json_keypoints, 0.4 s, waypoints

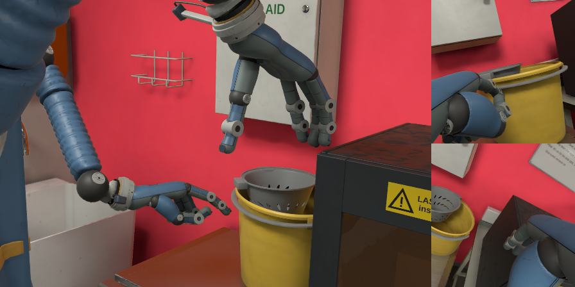R 588 -120 530, 0 0 -100, 100 0 0, 154, tips 26 -17 196, 37 167 199, 7 168 200, -22 168 194. L 656 281 174, 50 -30 -82, -87 -18 -46, 0, tips 56 -123 151, 50 -176 193, 10 -65 103, -18 -60 94. Camera 10 -886 736, 50 84 -22, 86 -51 2
{"right": {"points": [588.0, -119.8, 650.4, 501.0, -120.2, 530.5, 674.6, -120.1, 530.3], "thumb": [26.3, -17.3, 196.4], "index": [37.1, 167.0, 198.5], "middle": [7.0, 167.8, 199.6], "ring": [-22.1, 168.4, 193.7]}, "left": {"points": [596.5, 316.1, 271.7, 647.3, 278.9, 169.1, 664.7, 282.5, 178.3], "thumb": [55.8, -123.5, 151.0], "index": [50.0, -175.6, 192.9], "middle": [9.5, -64.6, 102.9], "ring": [-18.1, -59.8, 94.3]}}

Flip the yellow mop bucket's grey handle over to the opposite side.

{"right": {"points": [588.4, -120.3, 650.1, 501.5, -120.4, 530.2, 675.1, -120.4, 530.0]}, "left": {"points": [614.2, 311.5, 291.5, 665.0, 274.5, 188.8, 682.4, 278.1, 198.1], "thumb": [55.7, -123.4, 150.9], "index": [50.0, -176.1, 192.7], "middle": [9.5, -64.2, 102.8], "ring": [-18.1, -59.8, 94.2]}}
